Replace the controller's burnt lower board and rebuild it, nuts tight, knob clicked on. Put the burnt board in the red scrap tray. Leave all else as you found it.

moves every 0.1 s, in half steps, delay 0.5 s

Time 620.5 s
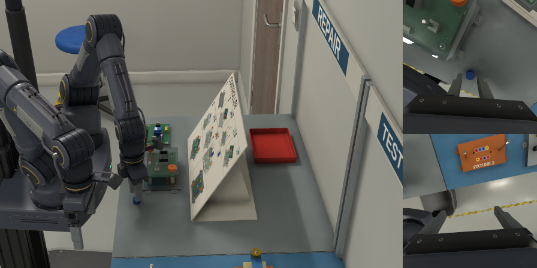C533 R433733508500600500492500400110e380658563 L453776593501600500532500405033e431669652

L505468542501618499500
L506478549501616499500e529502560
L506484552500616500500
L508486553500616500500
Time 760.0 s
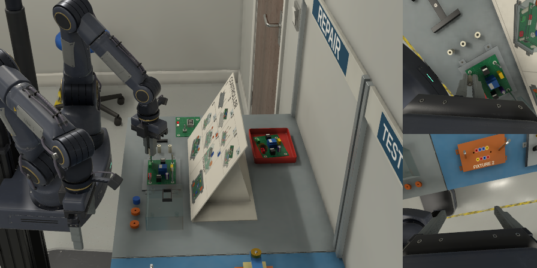C533 R433733508500600500492500400110e380658563 L461775640500600500583500445010e409660658

L499502501500500500512
hold
hold
hold
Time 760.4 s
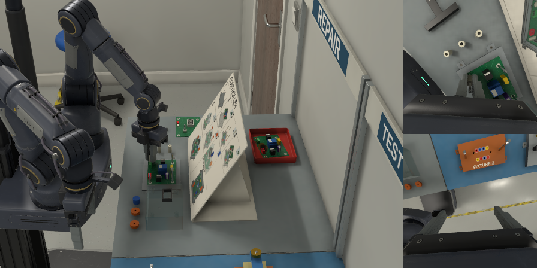C533 R433733508500600500492500400110e380658563 L461779640500600500583500445010e412661655

hold
hold
hold
hold
L499476504
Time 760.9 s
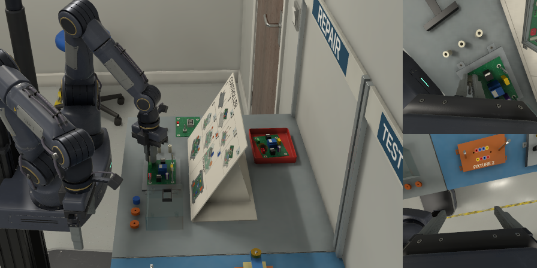C533 R433733508500600500492500400110e380658563 L461780640500600500583500445022e412661655

L499450504
L499428501e453484530
L499418504500504500500e453484539
L504438522501524499500e478484550
L512472543501546499500
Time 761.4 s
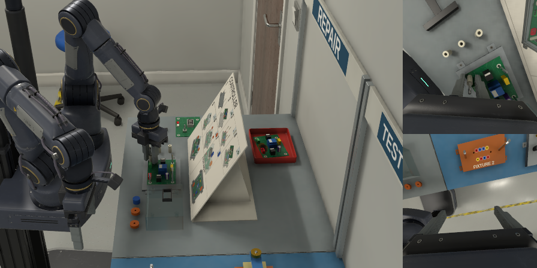C533 R433733508500600500492500400110e380658563 L461778640500600500583500445022e411661656

L516500556501564501500
L517520562501576501500
L515540555500578500500
L512552543500574500500
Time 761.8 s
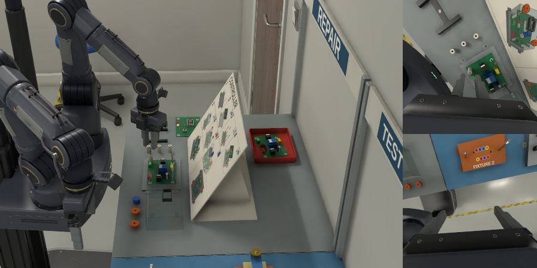C533 R433733508500600500492500400110e380658563 L461763642501600500579499439022e403657665

L507548531500562500500
L505536521500546500500
L502518513500526500500
hold
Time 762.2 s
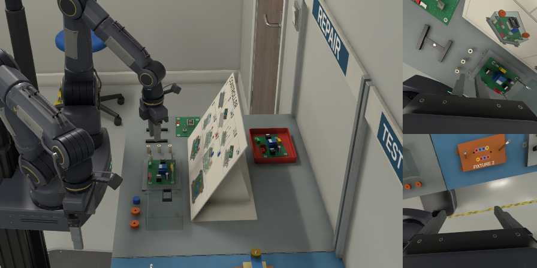C533 R433733508500600500492500400110e380658563 L465767654500600500538500408022e411656676

hold
hold
L499514501500498497500
L497528503
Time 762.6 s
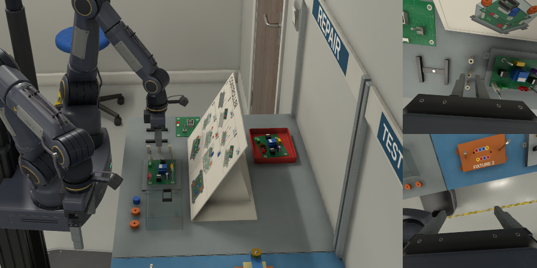C533 R433733508500600500492500400110e380658563 L467775658499600500504500400022e419657677

L497532503
L499526501
L499518501
L499512501
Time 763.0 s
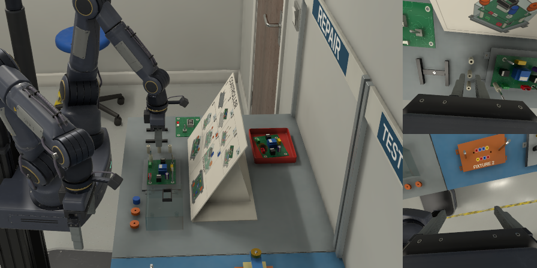C533 R433733508500600500492500400110e380658563 L466777658501600500504500400022e420657676

L499506501
hold
hold
L499498501500500500478
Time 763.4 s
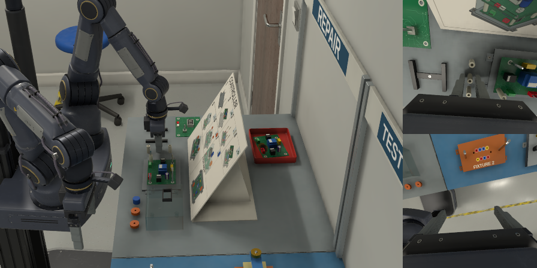C533 R433733508500600500492500400110e380658563 L466782658501600500504500400022e424659673

hold
hold
hold
hold
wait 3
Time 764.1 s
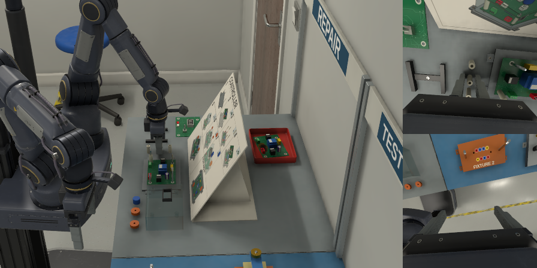C533 R433733508500600500492500400110e380658563 L466783658501600500504500400022e425659672

L499484501
L500466500
L505454488
L515448475
L524444459
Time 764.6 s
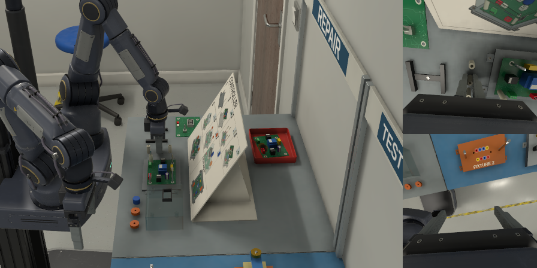C533 R433733508500600500492500400110e380658563 L466783658501600500504500400011e425659672

L532446448
L536462438e505508462
L536484438e519514450
L529506451e525518455
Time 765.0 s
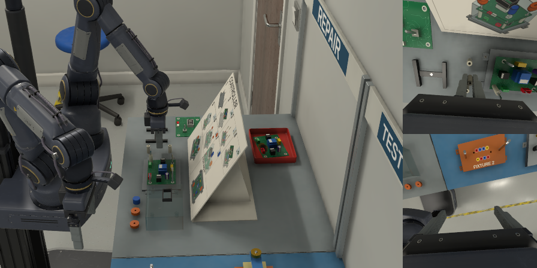C533 R433733508500600500492500400110e380658563 L468774656501600500504500400011e419657676

L520520469e524516465
L509516487
hold
hold
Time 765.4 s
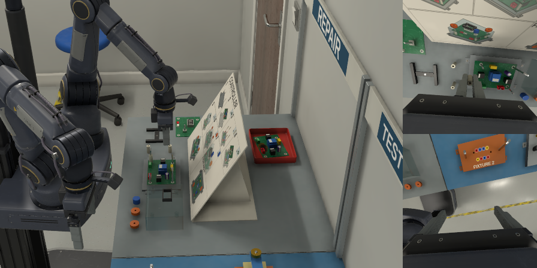C533 R433733508500600500492500400110e380658563 L476766643500600501504501400011e420658669

hold
hold
hold
L497498503
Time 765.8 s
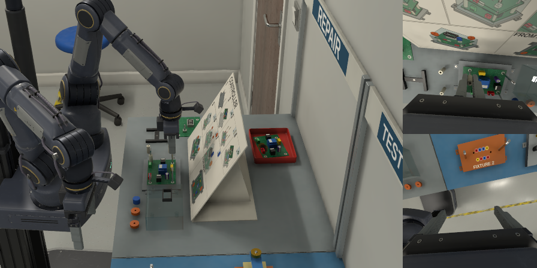C533 R433733508500600500492500400110e380658563 L479769638501600500504500400011e423661664

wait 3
L499502501499500501500
L499506501
L499510501
L497512503
hold
hold
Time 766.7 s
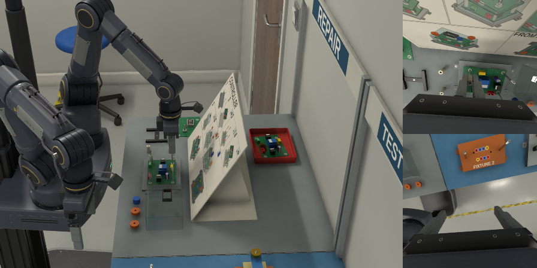C533 R433733508500600500492500400110e380658563 L478769638500600500504500400011e423661664

hold
L499518501
L499534501
L497536503
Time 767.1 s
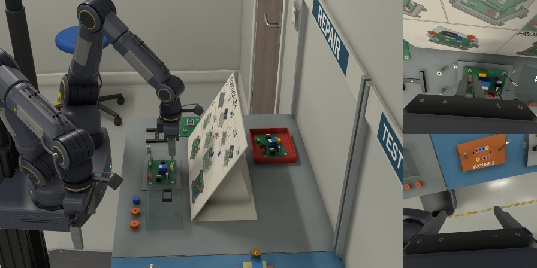C533 R433733508500600500492500400110e380658563 L478771638500600500504500400011e424661663

L497526503
L499516501
L499510501
hold
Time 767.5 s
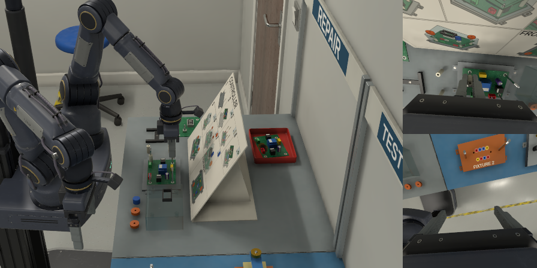C533 R433733508500600500492500400110e380658563 L478775638500600500504500400011e426662662

L499500501500500500511
hold
hold
hold
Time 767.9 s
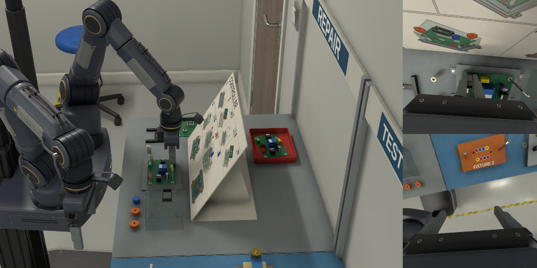C533 R433733508500600500492500400110e380658563 L478779638500600500504500400011e429664660

hold
hold
L497484503
L497468503
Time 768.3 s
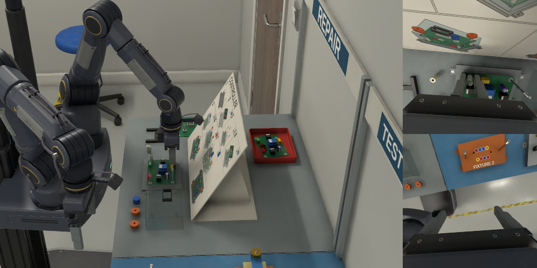C533 R433733508500600500492500400110e380658563 L478779638500600500504500400022e429664660

L499452501
L496444504
L480452519
L460468537
L444488555
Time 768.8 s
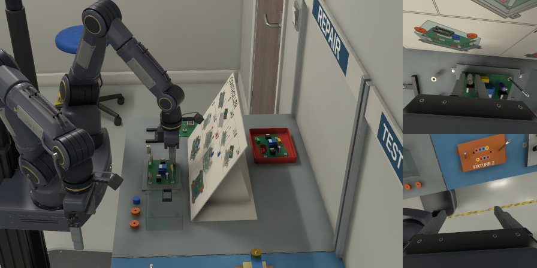C533 R433733508500600500492500400110e380658563 L478776638500600500504500400022e427663661

L435506562
L432522562
L440532556
L455534543
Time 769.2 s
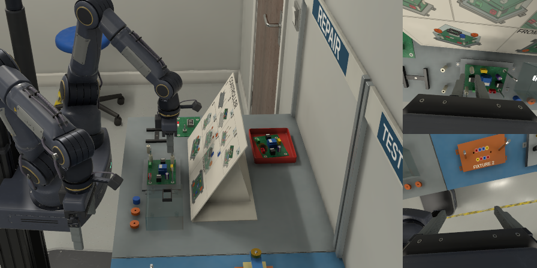C533 R433733508500600500492500400110e380658563 L474767642500600500504500400022e420658669

L469532528
L484518515
hold
hold
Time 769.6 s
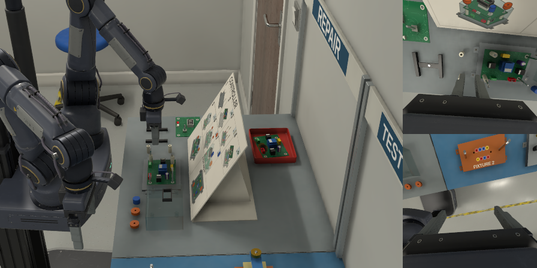C533 R433733508500600500492500400110e380658563 L461770655500600499504499400022e413655680

hold
L499500501
L499502501
L500510500
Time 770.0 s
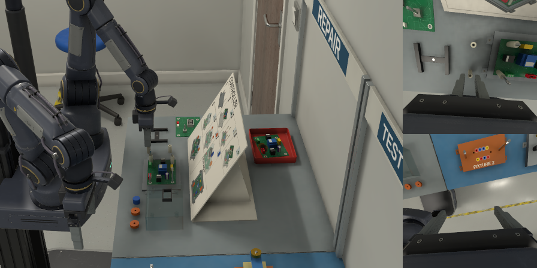C533 R433733508500600500492500400110e380658563 L457775658500600500504500400022e413655681

L500520500
L499522501e513506474
L499522501e512506475
L499516501e511504488
L499510501e508502494
Le503500497
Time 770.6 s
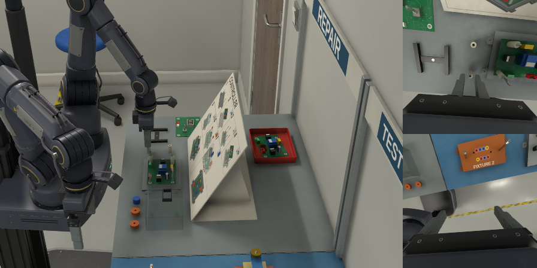C533 R433733508500600500492500400110e380658563 L457777658500600500504500400022e415656679

hold
hold
L499500501499502499478
hold
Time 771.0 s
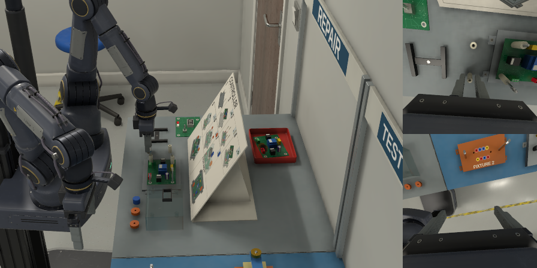C533 R433733508500600500492500400110e380658563 L457781658500600500504500400022e418657675

L499498501500500500500
hold
hold
hold
hold
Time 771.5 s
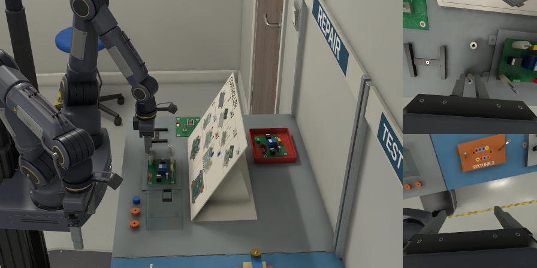C533 R433733508500600500492500400110e380658563 L457781658500600499503499400022e418657675

hold
hold
hold
L499478501
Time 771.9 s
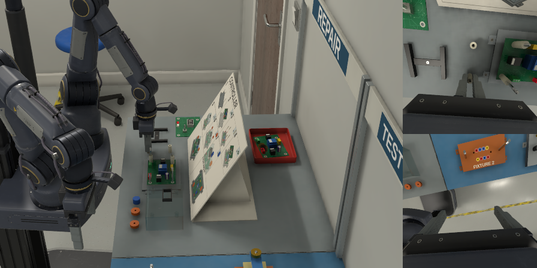C533 R433733508500600500492500400110e380658563 L457781658500600500504500400011e418657675

L500454500
L500438492
L502430477
L503422462
L503418446
L505442426
L507474406
